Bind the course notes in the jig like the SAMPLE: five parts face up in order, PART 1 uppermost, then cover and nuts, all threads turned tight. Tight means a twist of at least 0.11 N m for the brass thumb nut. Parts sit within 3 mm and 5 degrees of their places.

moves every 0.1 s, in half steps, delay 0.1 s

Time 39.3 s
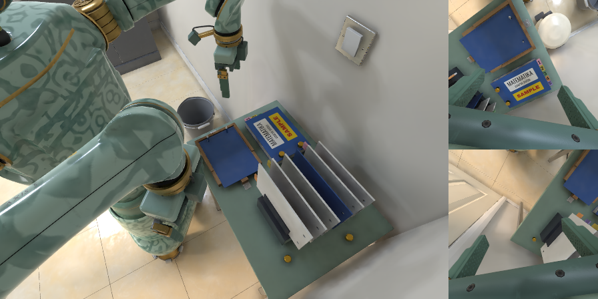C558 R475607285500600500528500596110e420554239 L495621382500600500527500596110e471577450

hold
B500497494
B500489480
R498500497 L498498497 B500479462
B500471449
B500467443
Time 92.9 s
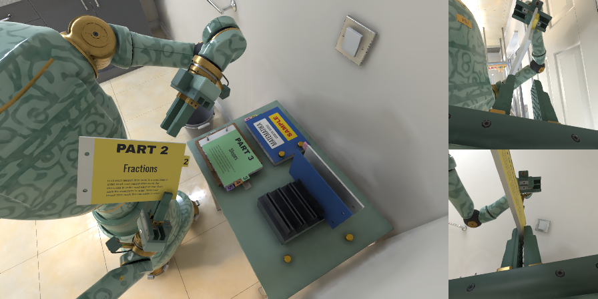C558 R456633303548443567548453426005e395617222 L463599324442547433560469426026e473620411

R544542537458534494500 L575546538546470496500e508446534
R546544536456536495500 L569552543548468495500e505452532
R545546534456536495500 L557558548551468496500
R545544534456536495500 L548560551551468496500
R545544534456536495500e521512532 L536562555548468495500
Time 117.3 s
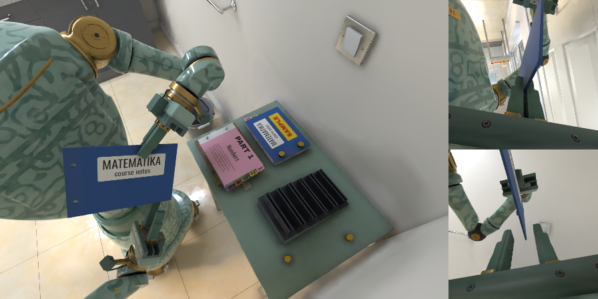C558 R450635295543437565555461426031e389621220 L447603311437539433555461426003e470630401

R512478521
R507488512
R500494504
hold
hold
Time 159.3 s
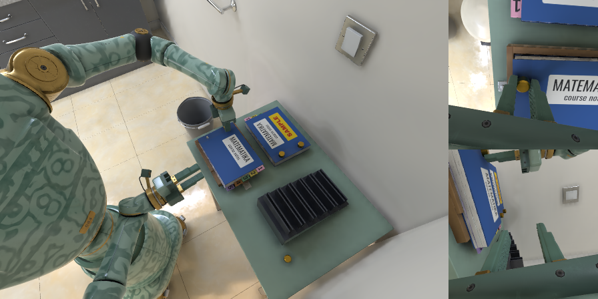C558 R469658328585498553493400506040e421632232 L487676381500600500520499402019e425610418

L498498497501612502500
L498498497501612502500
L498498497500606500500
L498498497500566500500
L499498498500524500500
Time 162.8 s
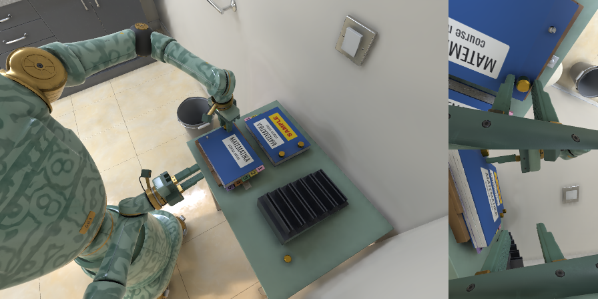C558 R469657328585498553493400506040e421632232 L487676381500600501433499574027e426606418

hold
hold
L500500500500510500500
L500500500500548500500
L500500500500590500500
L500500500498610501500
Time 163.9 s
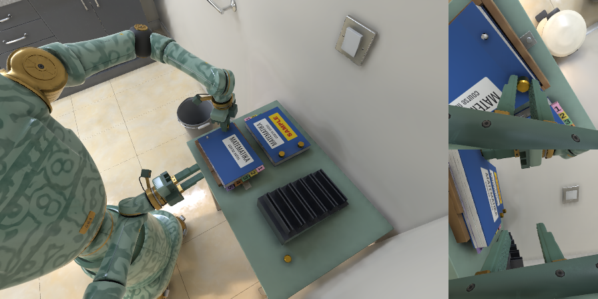C558 R469657328585498553493400506040e421632232 L486676382500600500545500589019e425607418

L501500497500614500500
L501500497500614500500
L501500497500614500500
L501500497500614500500
L501500497500614500500
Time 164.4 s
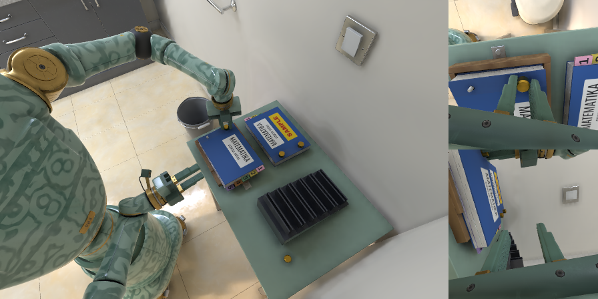C558 R469657328585498553493400506040e421632232 L487676382500600500600500503019e425608418

L500500496500614500500
L500500496500614500500
L501498497500614500500
L500500500500614500500
L499500498500614500500
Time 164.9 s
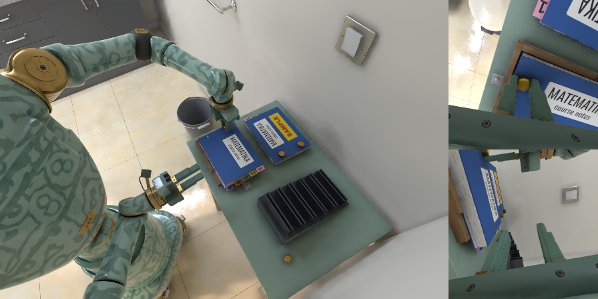C558 R469657328585498553493400506040e420632232 L487676381500600500551500414019e425609418

L498500497500616500500
L500498496498616501500
L500498496498616501500
L499500494500608500500
L497500495500568500500
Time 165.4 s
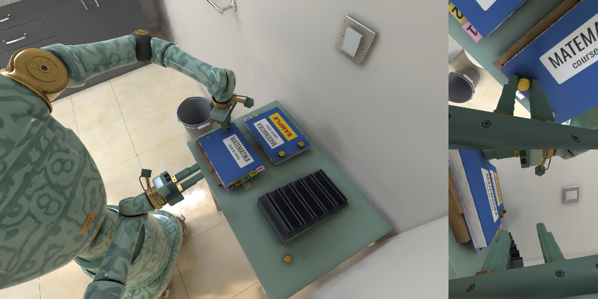C558 R469658329585498553493400506040e421632232 L487676382500600500449500414019e424611417

hold
hold
hold
L498500497500508500500
L498500497500516500500
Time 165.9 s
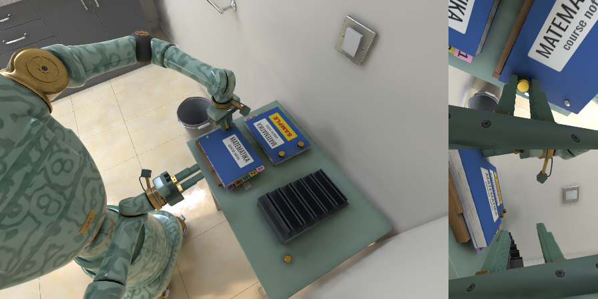C558 R469658328585498553493400506040e421632232 L487676381500600500426500433019e424611417

L498500497498520501500
L496500498498520501500
L498498497500518500500
L499498491500520500500e496532486
L502496487500522500500e486582464
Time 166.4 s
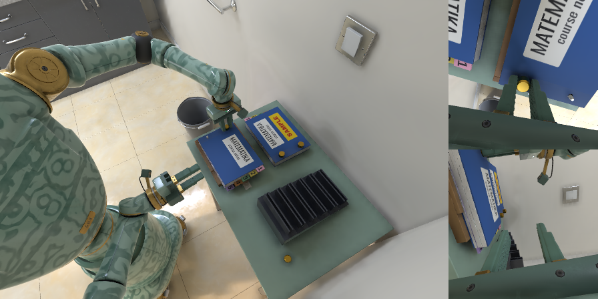C558 R469658328585498553493400506040e420632232 L487676381500600500416500446019e424611417

L504494486497520499500e477632428
L496500498498512501500e474628415
L492506502
Le493520481
hold
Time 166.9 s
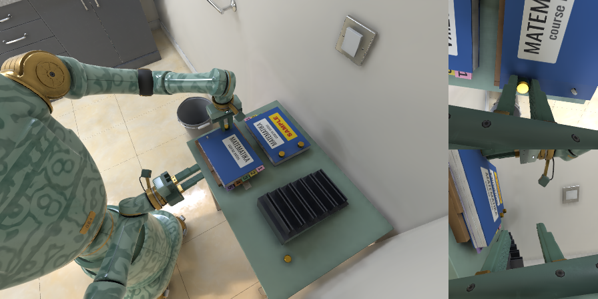C558 R469658328585498553494400506040e421632232 L487676381500600500409500458019e420635403

hold
L497500499500498500510
L497500499500498500508
L498498501
hold
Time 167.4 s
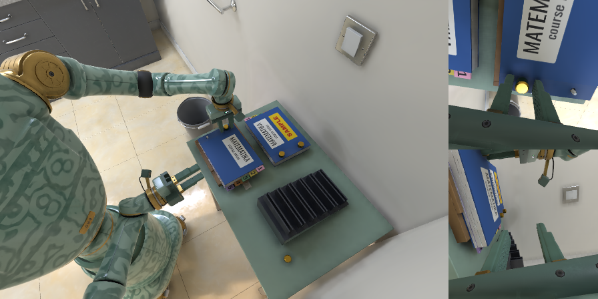C558 R469658328585498553493400506040e420632232 L487676381500600500409500458027e419636402

L500498500500480500500
L500498500500438500500
L500500500500408500500e501494506
L500500500500398500500
L499498498499396498500e500494507
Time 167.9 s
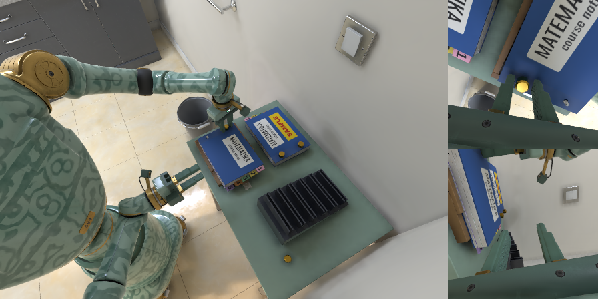C558 R469657328585498553493400506040e420632232 L487676381500600500433500426027e420635404

L500498500499394498500
L500498500500396500500
L500498500500396500500e501492506
L500498500500416500500
L498500501500456500500
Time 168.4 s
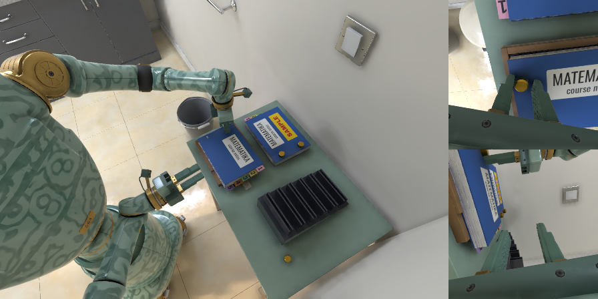C558 R469657328585498553493400506040e420632232 L487676381500600500524500403027e420632406

L498500501500488500473
hold
hold
hold
L500498496500518500500
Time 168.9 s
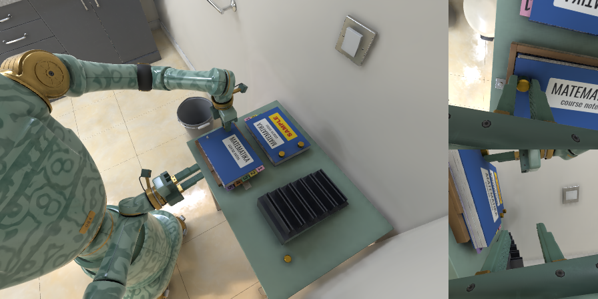C558 R469658329585498553493400506040e420632232 L487676382500600500543500410019e420632406

L500498496500554500500
L501498497500582500500e499510491
L501498497500592500500
L500498496498594501500
L499498494498594501500e499510491
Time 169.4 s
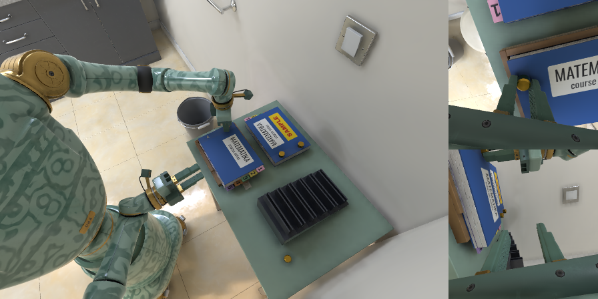C558 R469658329585498553493400506040e420632232 L487676382500600500493500400020e420633405

L499498494497576499500
L499498494497542499500
hold
hold
L498498497500540500500
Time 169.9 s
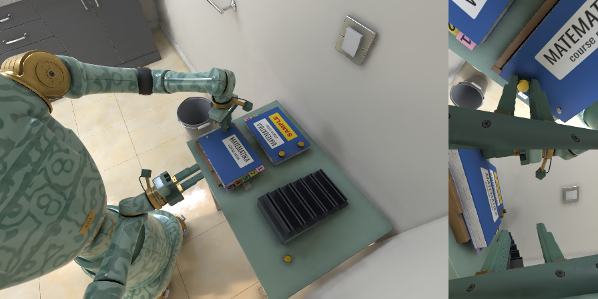C558 R469657328585498553493400506040e421632232 L487676381500600500445500417018e419634404

L498498497500572500500e499508491
L498498497500556500500
hold
hold
hold
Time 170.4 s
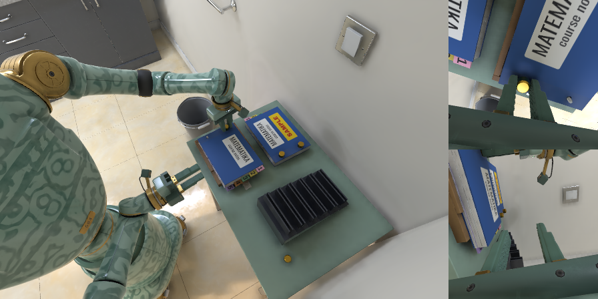C558 R469658328585498553493400506040e420632232 L487676381500600500420500440019e419635403

L496500498498502501511
hold
hold
L500498500
L501488502
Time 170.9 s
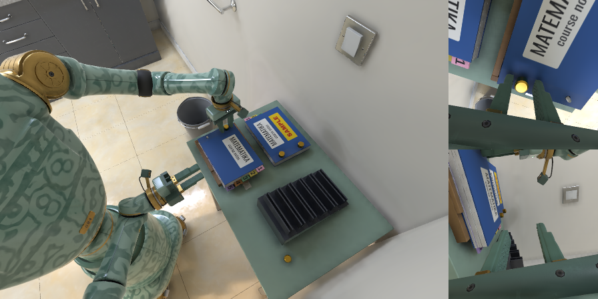C558 R469657328585498553493400506040e420632232 L487676381500600499419499441030e419635403

L500466500
L497444499
L498428501
L500438500
L500466500
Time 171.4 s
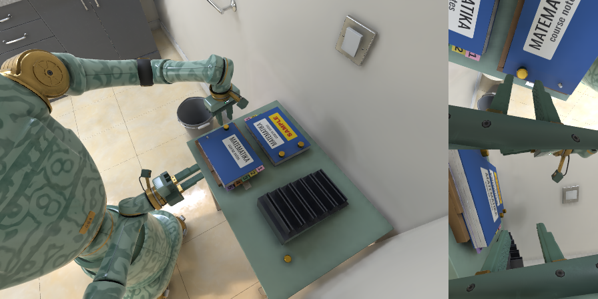C558 R469657328585498553493400506040e420632232 L487663381500600500419500441030e422628408

hold
hold
L499498498
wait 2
B501499496
B502497484
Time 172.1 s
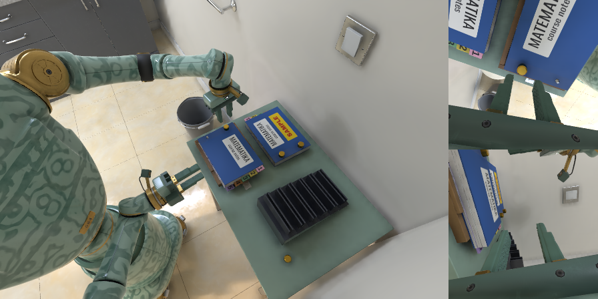C558 R469657328585498553493400506040e420632232 L487661381500600499419499441030e423625410

B503493467
B504489451
B505487441
L499498498 B506486435
B506486435
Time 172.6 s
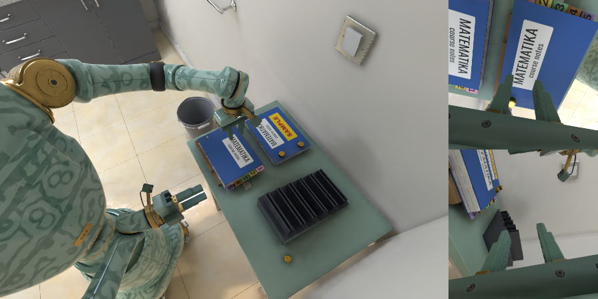C558 R473658308591498541494400507040e411632220 L497661358500600499412499453030e438625395

B506487440
B505489450
B503492464
B502496481
hold
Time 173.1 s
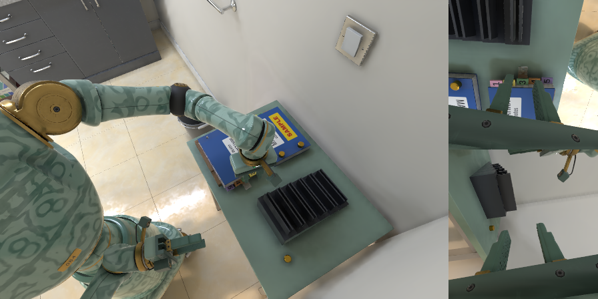C558 R473658277598498522496400508040e395632203 L507661321499600500404499472030e457625370

hold
hold
hold
hold
hold
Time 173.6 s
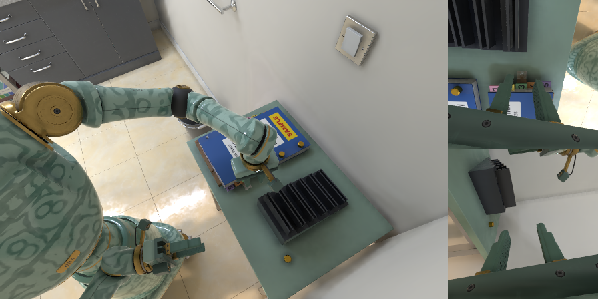C558 R473657276598498521496400508040e394632203 L508661320499600499404499472030e458625369

L500498500500498500500
L502494492500484500500
L506490483500466500500
L514484469500438500500
L520478454500410500500
